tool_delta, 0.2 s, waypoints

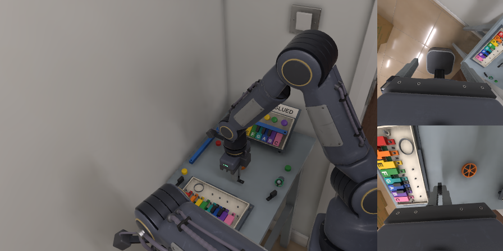R 54 837 652, 0 100 0, 57 0 82, 9. L -86 637 261, 0 100 0, 14 0 99, 110. Base. Camera 901, -8 68 73, 99 12 0

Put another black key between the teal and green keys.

R510464500500500449491 L500500500500500500500 B500500500
